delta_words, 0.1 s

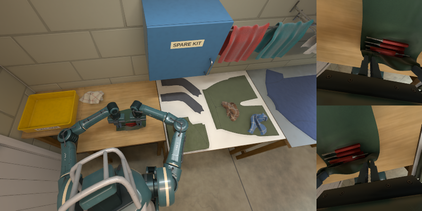R -119 998 398, 1 98 -18, 100 0 10, 8. L -266 998 382, 0 98 -19, 100 1 9, 8. Base. Camera 1080, 2 87 49, 100 -2 0

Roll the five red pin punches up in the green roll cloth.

R away 1 tipaway 0 open 1 L up 1 away 2 tipaway 0
